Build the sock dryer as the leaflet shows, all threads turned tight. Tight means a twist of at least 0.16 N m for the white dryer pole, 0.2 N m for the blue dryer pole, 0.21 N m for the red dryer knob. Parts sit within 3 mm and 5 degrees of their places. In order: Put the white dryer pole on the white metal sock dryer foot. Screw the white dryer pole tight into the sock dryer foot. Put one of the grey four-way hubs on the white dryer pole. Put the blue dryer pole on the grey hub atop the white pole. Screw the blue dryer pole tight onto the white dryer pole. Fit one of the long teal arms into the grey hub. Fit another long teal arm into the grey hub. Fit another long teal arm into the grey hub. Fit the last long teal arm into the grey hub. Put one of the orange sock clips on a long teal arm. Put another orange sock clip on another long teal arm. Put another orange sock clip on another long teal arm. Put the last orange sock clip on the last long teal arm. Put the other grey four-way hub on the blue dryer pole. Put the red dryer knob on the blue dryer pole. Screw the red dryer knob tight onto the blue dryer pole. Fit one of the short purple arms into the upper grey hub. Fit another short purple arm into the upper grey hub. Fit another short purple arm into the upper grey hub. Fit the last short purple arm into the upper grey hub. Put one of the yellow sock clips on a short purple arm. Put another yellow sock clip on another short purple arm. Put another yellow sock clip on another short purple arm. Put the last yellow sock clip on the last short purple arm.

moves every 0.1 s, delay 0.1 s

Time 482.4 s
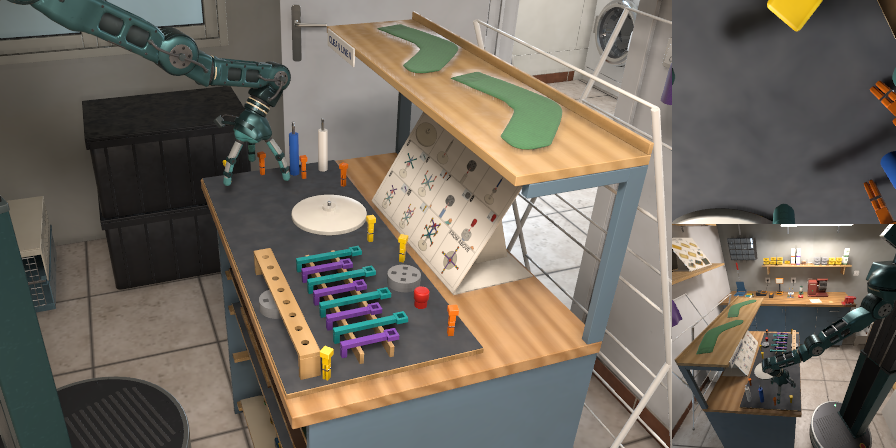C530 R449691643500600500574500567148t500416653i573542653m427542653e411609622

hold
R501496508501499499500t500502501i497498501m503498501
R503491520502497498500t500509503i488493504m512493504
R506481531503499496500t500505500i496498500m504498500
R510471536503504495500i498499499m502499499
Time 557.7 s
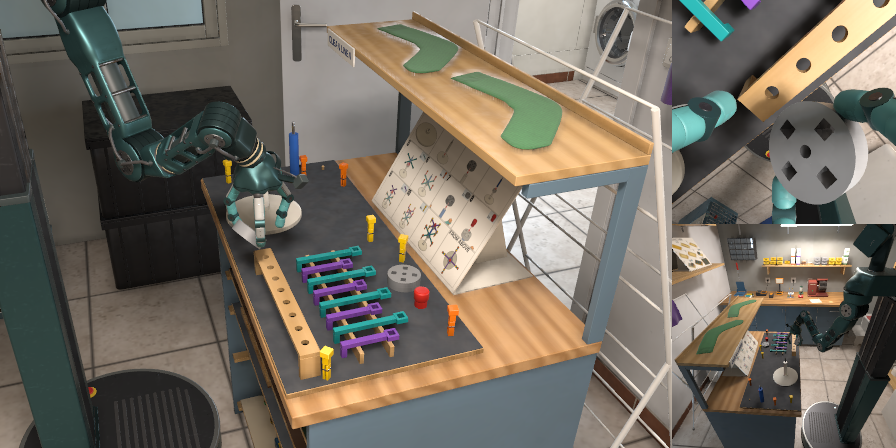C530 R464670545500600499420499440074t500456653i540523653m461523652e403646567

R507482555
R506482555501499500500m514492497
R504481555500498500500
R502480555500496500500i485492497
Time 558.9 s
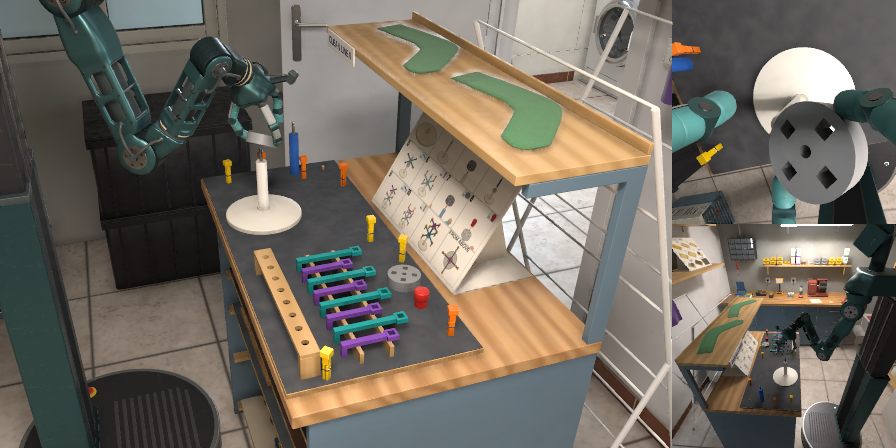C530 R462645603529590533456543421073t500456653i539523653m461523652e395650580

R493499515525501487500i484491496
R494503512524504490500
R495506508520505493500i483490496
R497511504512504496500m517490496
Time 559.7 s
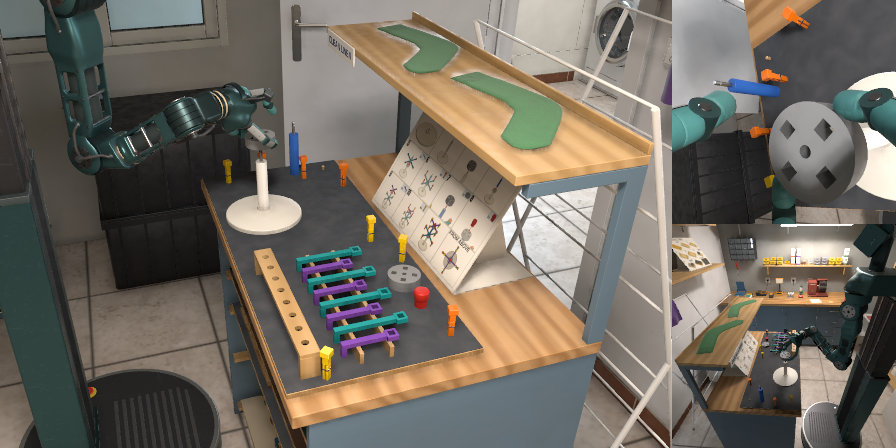C530 R460649609545565561462576447073t500456653i539523653m460523653e371653587

hold
R500501500
R500503501499503501500
R500504501499506502500m518489496
R500504501499505502500i482490496
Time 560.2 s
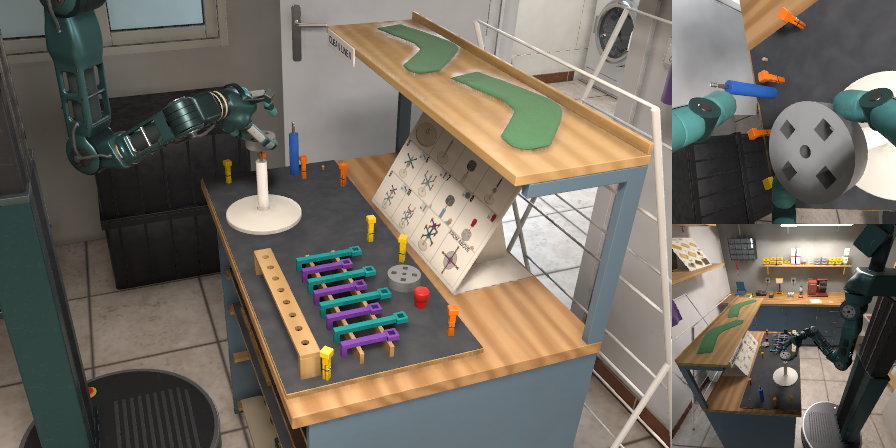C530 R460650609547566558459575448073t500456653i539523653m461523653e369652588

R500504500i482490495
R500504500m519489495
R500505500
R500505500i482489495
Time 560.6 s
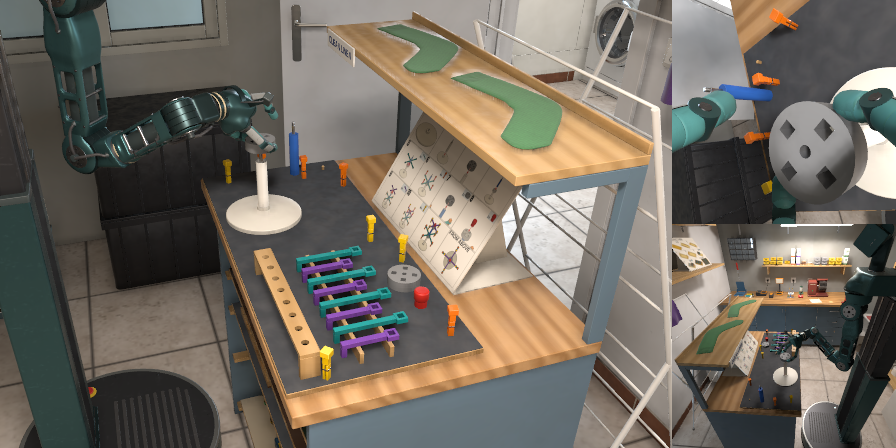C530 R460651609547567557457574448073t500456653i539523652m461523653e368652588

R500505500
R499505500m520489495
R499505500
R500505499i481489495
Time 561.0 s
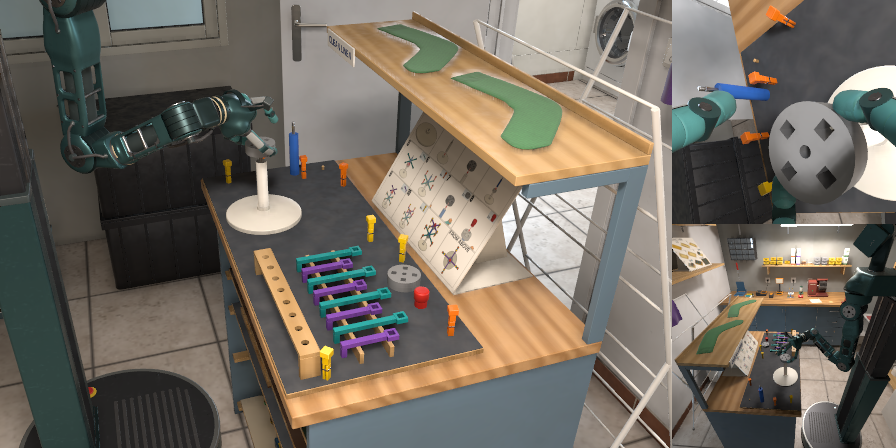C530 R460654609547567557457574448073t500456653i539523652m461523653e367652588

R500505499
R500507500m520488495
R501508500
R501500500m521488495
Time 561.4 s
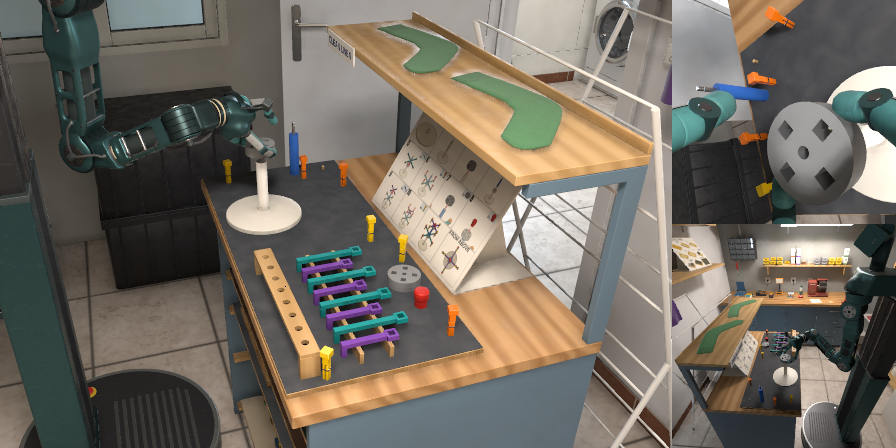C530 R459654609548567557458575448073t500456653i538522652m461523652e367652588

hold
Rm521488494
Ri481489495
hold
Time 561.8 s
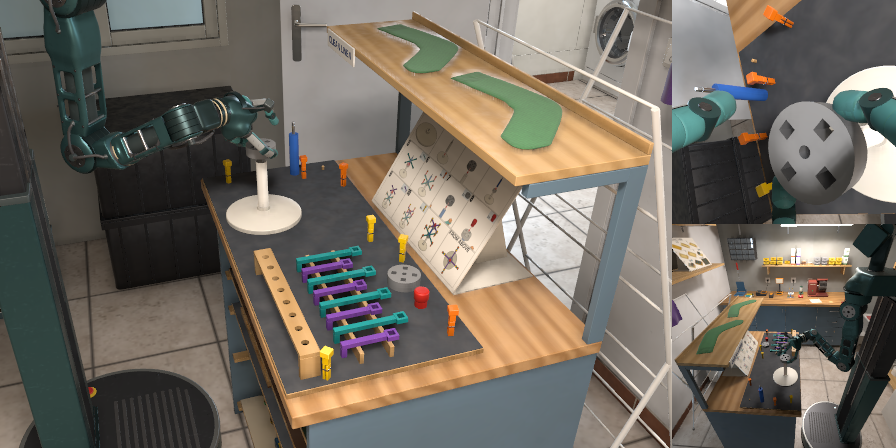C530 R460654609547567557457574448073t500456653i539522652m461523652e367652588

Rm522488494
hold
R500501500
R500503500500501500500i480489495m522487494
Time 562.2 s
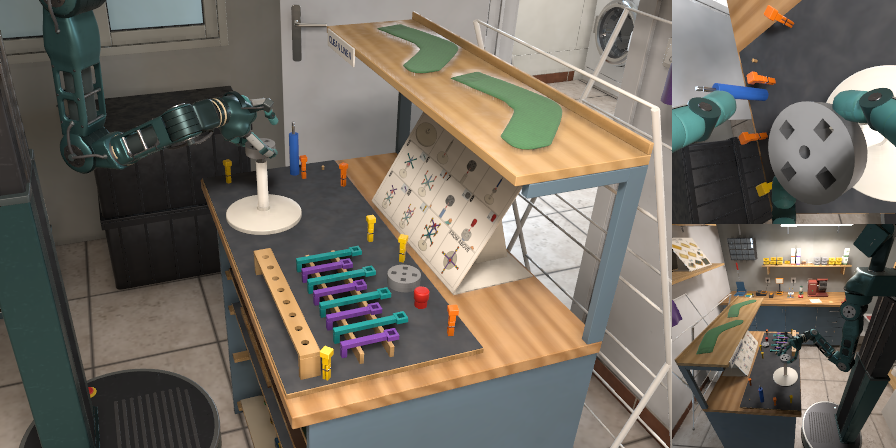C530 R460655609547567557457574448073t500456653i539522652m461523652e367652588

R500504500
R499504500
R499505500
R500505500
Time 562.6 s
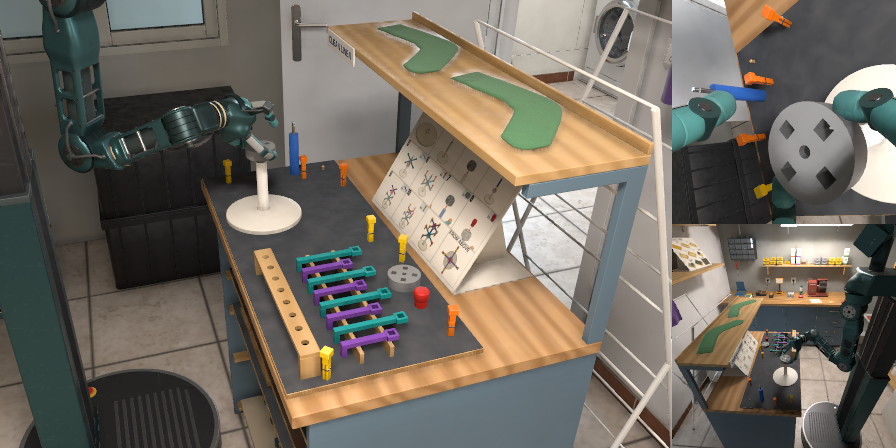C530 R460656609548567557457574448073t500456653i539522652m461523652e366652589

R500505500m523487494
R500505500i480488495m523487493
R500505500
R500504500
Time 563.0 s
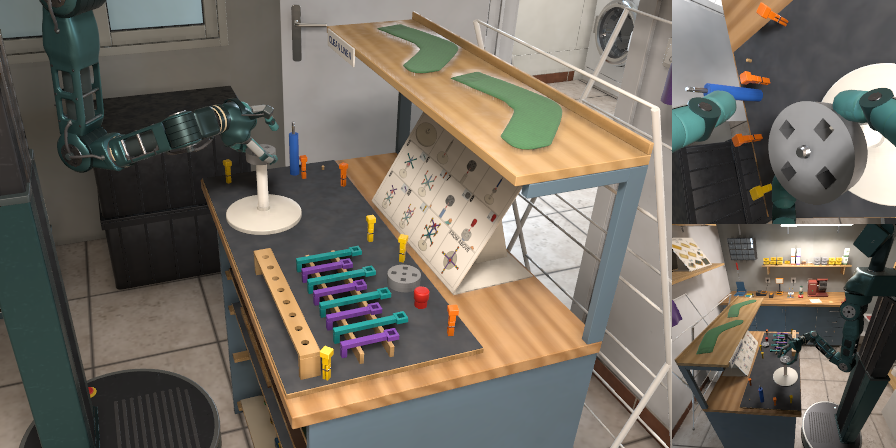C530 R460659609548567557457574449073t500456653i539523652m461522652e365652589

R500503500m523487493
hold
Ri479488494
hold
Rt500499500
Rt500494500i484491496m518490495
Rt500491500i488493497m514492497
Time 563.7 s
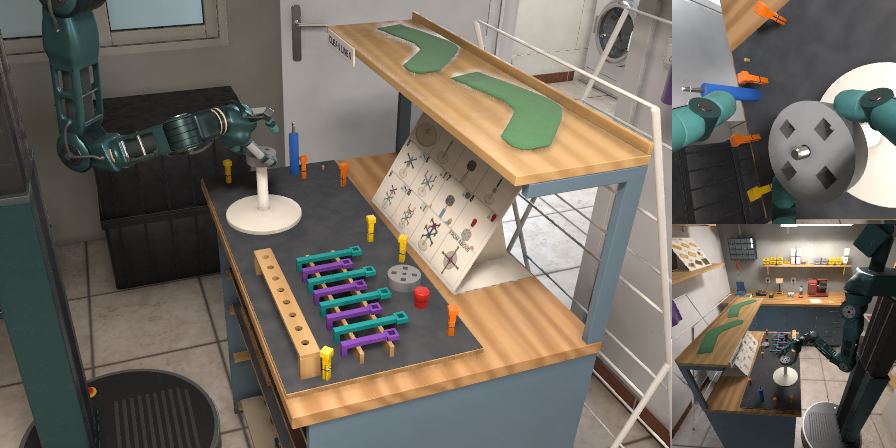C530 R460659609548567557457574449073t500456653i539523653m461522652e365652589

Ri489494497m512493497
Ri490494498m511494498
Ri491495498m509495498
Ri492495498m508495498
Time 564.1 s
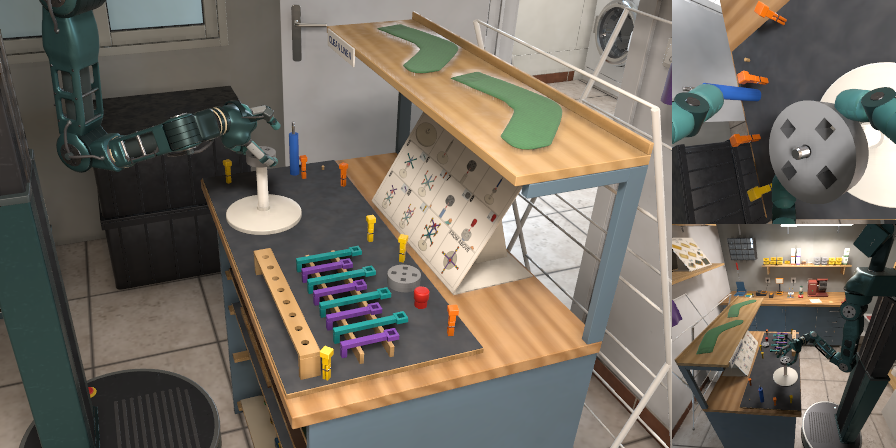C530 R460659609548567557457574449080t500447653i540523652m461523652e365652589

Ri493496499m507496498
Ri494497499m506497498
Ri496497499m504498499
Ri497498499m503498499
Ri498499500m502499500
Ri499499500m501499500
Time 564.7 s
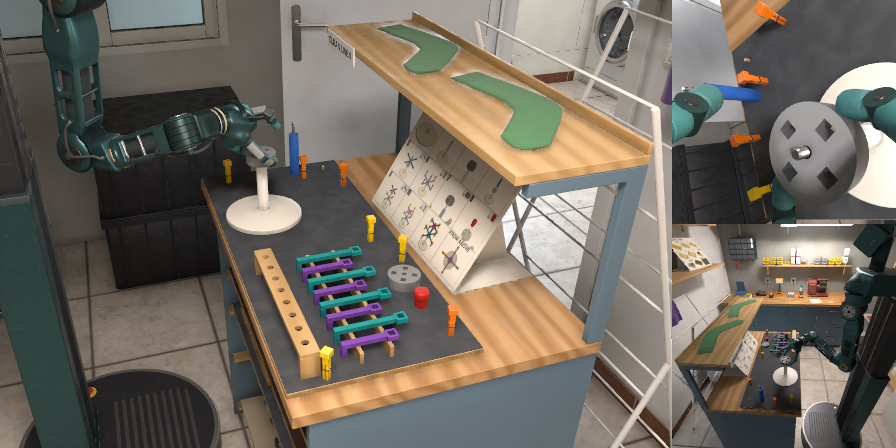C530 R460659609548567557457574449082t500447653i541524652m459524652e365652589

Ri499500500m499500500
Ri501500500m499501500
Ri502501500m498501500
Ri503502501m497501501
Ri503502501m497502501
Ri503502500m496502500
hold
Ri502501500m498501500
hold
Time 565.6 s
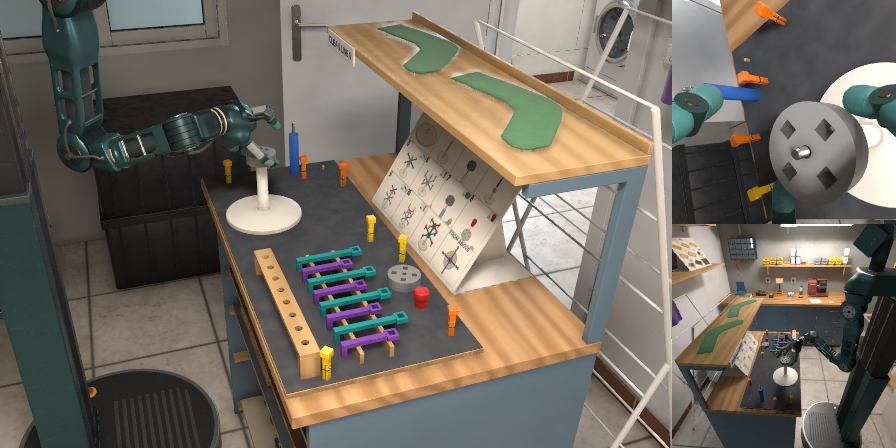C530 R460659609548567557457574449089t500447653i545526652m454526652e365652589

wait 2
R500500500500495500500
R500500500500490500500
R500500500500486500500
R500500500500483500500
